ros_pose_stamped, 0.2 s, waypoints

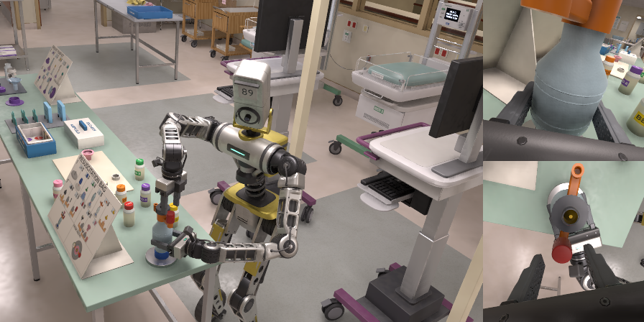R 514 50 259, 0 -1 -100, -99 -16 0, 54. L 504 -6 94, 24 -97 -8, -97 -24 0, 70. Base. Camera 1434 1037 1159, -70 -54 -46, -65 76 10
right_pose: {position: {x: 0.5138, y: 0.0498, z: 0.2587}, orientation: {x: 0.763, y: -0.647, z: 0.006, w: 0.004}}
right_gripper: {position: 0.0537}
left_pose: {position: {x: 0.5037, y: -0.0060, z: 0.0940}, orientation: {x: 0.580, y: -0.454, z: 0.533, w: 0.417}}
left_gripper: {position: 0.0703}
base: {forward: 0.0000, left: 0.0000, turn_left: 0.000}

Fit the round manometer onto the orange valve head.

right_pose: {position: {x: 0.5049, y: 0.0103, z: 0.2754}, orientation: {x: 0.807, y: -0.589, z: 0.023, w: 0.015}}
left_pose: {position: {x: 0.5039, y: -0.0058, z: 0.0939}, orientation: {x: 0.581, y: -0.454, z: 0.532, w: 0.417}}
left_gripper: {position: 0.0604}
